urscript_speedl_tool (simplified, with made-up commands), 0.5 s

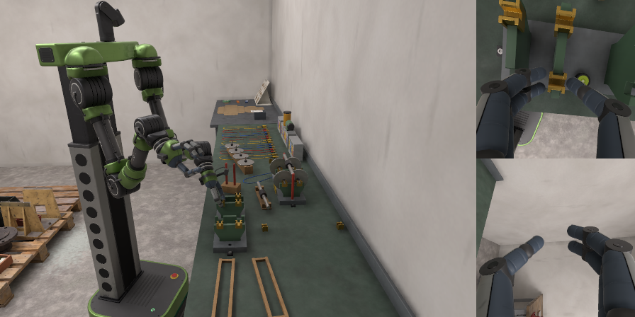R -129 341 903, 77 2 -64, 2 -100 -1, 30, tips 0 -24 145, 12 23 147, -12 23 147. L -87 641 1216, 35 94 1, 5 -1 -100, 26, tips 0 23 145, 12 -20 146, -12 -21 146. Base. Camera 1600, -1 35 94, 100 2 0

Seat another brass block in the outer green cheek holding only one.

right: speedl(in_tool([0.024, -0.023, 0.002, 0.04, -0.11, 0.14]), a=5)
right: rq_move(186)
right: set_thumb([0.000, -0.006, 0.000])
right: set_index([0.000, 0.004, 0.000])
right: set_middle([0.000, 0.004, 0.000])
left: speedl(in_tool([0.012, -0.002, -0.028, 0.00, 0.01, 0.01]), a=5)
left: rq_move(193)
left: set_thumb([0.000, 0.003, 0.002])
left: set_index([0.000, -0.003, 0.002])
left: set_middle([0.000, -0.001, 0.002])
set_base([0.000, 0.000, 0.000])
